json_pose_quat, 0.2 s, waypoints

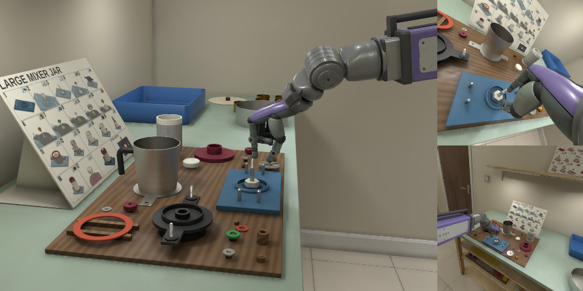R 637 15 105, 3 -1 -100, 88 -47 3, 6, tips 15 30 122, 15 66 123, 6 36 86, -9 32 78, -18 33 70. Base. Camera 600 928 406, 14 -94 -30, -99 -15 2
{"arm": {"position": [0.637, 0.015, 0.105], "rotation": [0.010, 0.858, 0.513, 0.010], "gripper": 0.006, "thumb": [0.015, 0.030, 0.122], "index": [0.015, 0.066, 0.123], "middle": [0.006, 0.036, 0.086], "ring": [-0.009, 0.032, 0.078], "little": [-0.018, 0.033, 0.070]}, "base": [0.000, 0.000, 0.000]}

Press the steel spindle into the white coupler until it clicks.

{"arm": {"position": [0.636, 0.015, 0.101], "rotation": [0.000, 0.858, 0.513, 0.001], "index": [0.015, 0.067, 0.123], "ring": [-0.009, 0.031, 0.078], "little": [-0.018, 0.033, 0.071]}}
